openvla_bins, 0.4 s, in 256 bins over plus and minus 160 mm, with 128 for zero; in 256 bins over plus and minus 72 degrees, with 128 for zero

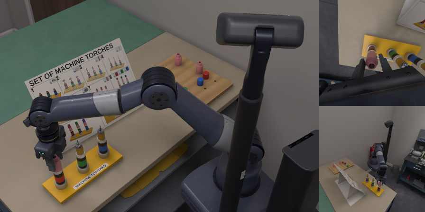R -334 180 1293, -1 74 67, 26 -65 71, 42. Base. Camera 1147, 0 -74 -67

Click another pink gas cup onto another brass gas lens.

131 109 114 128 128 128 101 128 128 128
